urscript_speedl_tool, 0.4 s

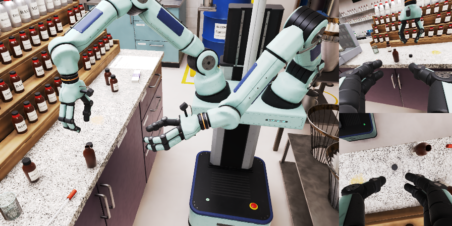R -353 601 831, 0 100 -3, -39 -3 -92, 47, tips 0 -36 177, 15 34 178, -15 34 178. L -73 591 733, -96 27 -5, -2 10 99, 66, tips 0 45 177, 15 -43 178, -15 -43 178. Camera 722, -1 56 83, 100 1 0

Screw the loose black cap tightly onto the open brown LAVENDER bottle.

speedl(in_tool([0.000, -0.002, 0.013, 0.06, 0.00, -1.41]), a=5) # right
rq_move(175) # right
set_thumb([0.000, 0.000, 0.000]) # right
set_index([0.000, 0.000, 0.000]) # right
set_middle([0.000, 0.000, 0.000]) # right
speedl(in_tool([-0.013, 0.023, 0.149, 0.10, -0.10, -0.14]), a=5) # left
rq_move(144) # left
set_thumb([0.000, 0.000, 0.000]) # left
set_index([0.000, 0.000, 0.000]) # left
set_middle([0.000, 0.000, 0.000]) # left
